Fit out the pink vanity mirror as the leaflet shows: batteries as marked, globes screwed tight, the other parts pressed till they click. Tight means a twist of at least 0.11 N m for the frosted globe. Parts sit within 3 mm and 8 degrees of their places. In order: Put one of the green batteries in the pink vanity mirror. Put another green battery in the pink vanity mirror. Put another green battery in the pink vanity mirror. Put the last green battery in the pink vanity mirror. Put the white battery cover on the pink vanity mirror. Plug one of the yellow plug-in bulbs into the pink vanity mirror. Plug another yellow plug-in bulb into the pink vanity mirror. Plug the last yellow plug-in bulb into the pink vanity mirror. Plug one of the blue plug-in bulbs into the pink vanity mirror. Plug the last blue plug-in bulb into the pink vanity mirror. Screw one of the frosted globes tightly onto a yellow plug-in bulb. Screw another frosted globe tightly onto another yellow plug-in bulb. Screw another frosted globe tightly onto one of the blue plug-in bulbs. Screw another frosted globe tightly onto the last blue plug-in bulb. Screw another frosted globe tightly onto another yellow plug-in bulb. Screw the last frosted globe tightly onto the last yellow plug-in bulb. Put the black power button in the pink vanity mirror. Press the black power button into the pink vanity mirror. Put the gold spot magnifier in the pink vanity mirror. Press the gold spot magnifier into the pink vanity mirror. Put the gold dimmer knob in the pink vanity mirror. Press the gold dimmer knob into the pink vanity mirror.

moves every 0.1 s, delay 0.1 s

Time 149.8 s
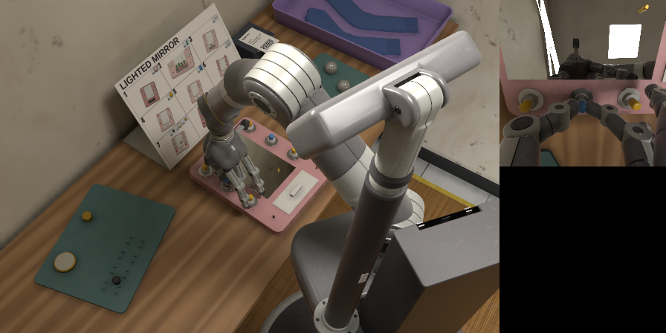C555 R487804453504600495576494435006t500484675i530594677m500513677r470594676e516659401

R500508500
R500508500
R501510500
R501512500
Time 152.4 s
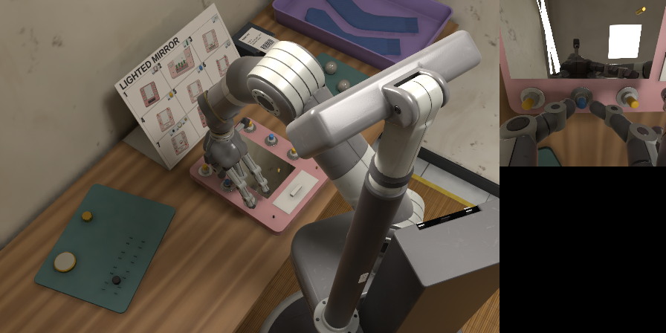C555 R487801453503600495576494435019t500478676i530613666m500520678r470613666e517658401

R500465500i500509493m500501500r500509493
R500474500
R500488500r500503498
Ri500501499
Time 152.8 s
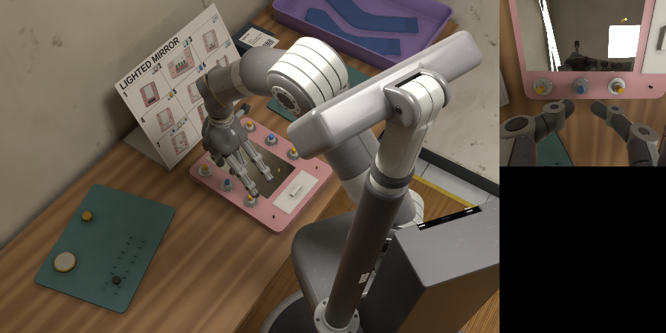C555 R487788453503600496576495435021t500476676i530624658m500521678r470623658e525652396

hold
hold
Rt500496502i500499501m500504502r500498502
Rt500481506i500492506m500520505r500490508
Rt500460507i500485511m500544506r500480515
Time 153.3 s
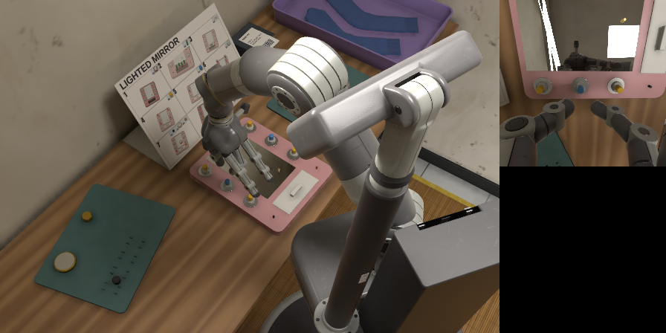C555 R487788453503600495576494435023t500476676i530623658m500522678r470625657e525652396

Rt500443501i500477515m500549502r500471518
Rt500449496i500475514m500547496r500476514
Rm500532494r500483508
Rt500481495m500518495
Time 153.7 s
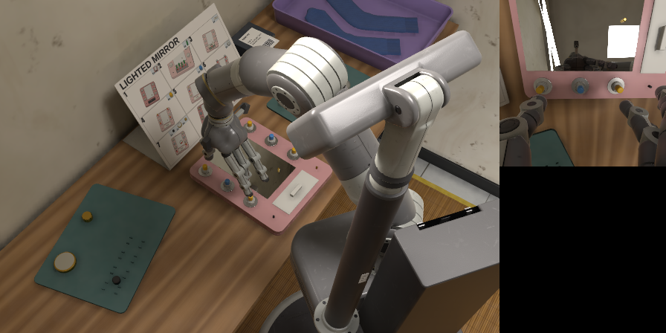C555 R487788453503600495576494435123t500426682i530601673m500572683r470598675e525652396

Rt500489496r500497501
Rt500494497
R502500503500497500500t500507499i500491500m500493499r500492500
R505500508500492500500t500512499i500487500m500489499r500488500
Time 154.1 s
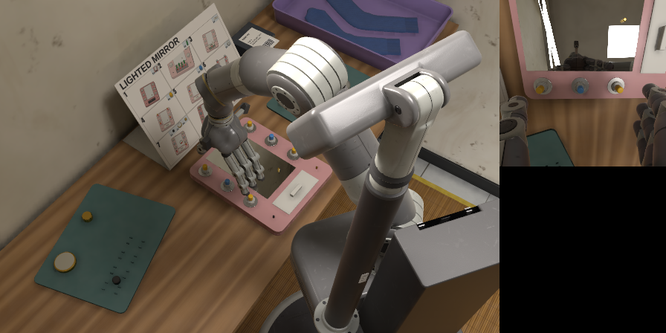C555 R487788453503600495576494435152t500408677i530591678m500590678r470591678e525652396

R510500518500483500500i500489500m500489500r500489500
R515500528500473500500t500509499i500489499m500489499r500490499
R520500537501466501500t500507500i500489500m500488500r500489500
R523500542501461501500t500507500i500489500m500488500r500489500
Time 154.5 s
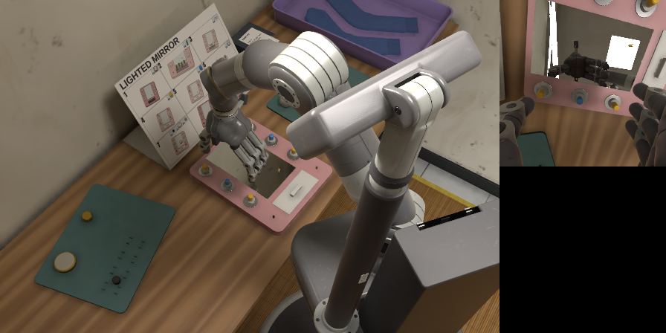C555 R491788461505600496590494457133t500420676i530577678m500577678r470577678e526652401

R526499544500458501500t500507500i500488500m500488500r500488500
R526499545500458501500t500507500i500488500m500488500r500489500
R525500545500458501500t500507500i500489500m500488500r500489500
R525500544500458501500t500508500i500488500m500488500r500488500
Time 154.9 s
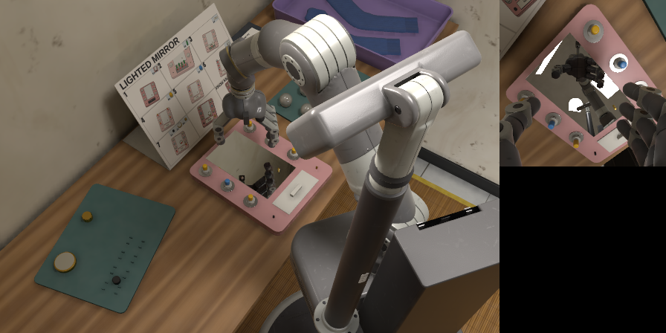C555 R502788480504600500598496518110t500428676i530562678m500561678r470563678e531654413

R525500544500459501500t500509499i500488500m500488500r500488500
R525500543500460501500t500510500i500488500m500488500r500488500
R524500543500460501500t500511500i500488500m500488500r500488500
R524500543500459501500t500511500i500488500m500489500r500488500
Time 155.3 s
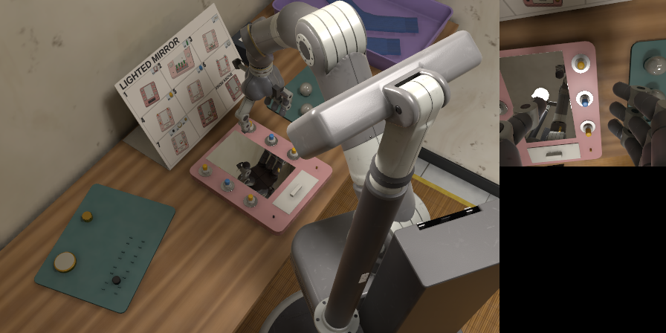C555 R512788500503600501568497573087t500437676i530548678m500547678r470549678e539657427

R524500543499459501500t500511500i500495500m500495500r500495500
R525500543499460501500t500510500i500495500m500496500r500495500
R523500541500462501500t500512500r500497500
R521500538500464501500t500512500
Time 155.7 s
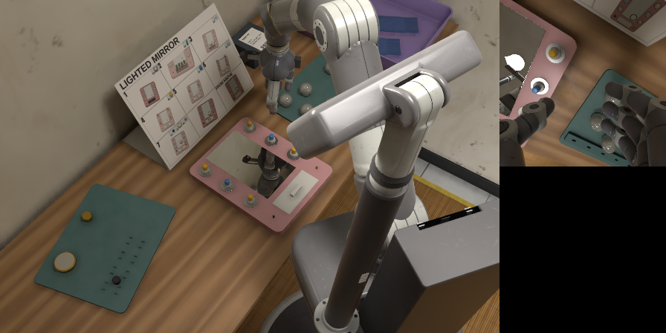C555 R523788519501600500512500599066t500449676i530539678m500538678r470540678e548664441

R516502529500472501500t500501500i500498500m500498500
R511505520500482500500t500501500i500499500m500499500
R505504510500490500500t500502500
Rt500506499i500498499m500499499r500498499
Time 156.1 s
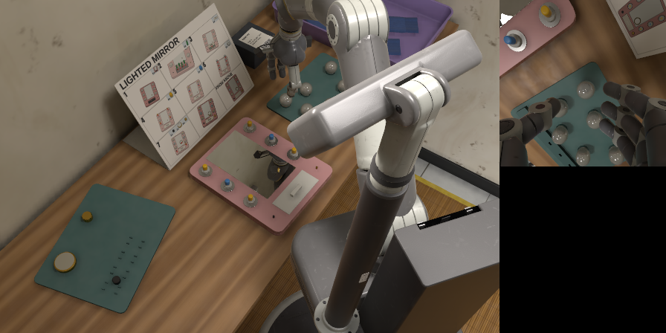C555 R530789532500600500469500595057t500456676i530536678m500536678r470537678e554671450

R501500500501500500500t500505500i500501500m500501500r500499500
Rt500502500i500499500m500499500r500498500
Rt500502500i500501500m500501500r500501500
R500504500t500501500
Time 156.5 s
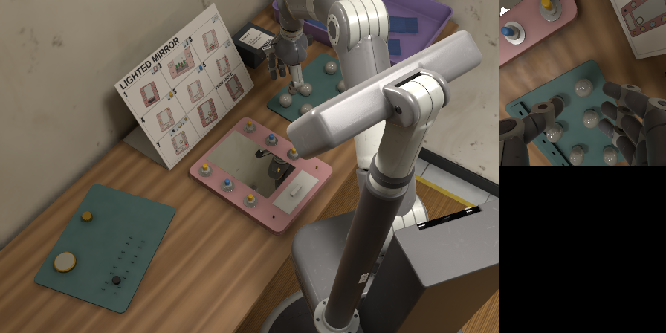C555 R531790533500600500467500594052t500460676i530536678m500536678r470536678e555671451

R500510500r500501500
R500518500
R500526500
R500529500
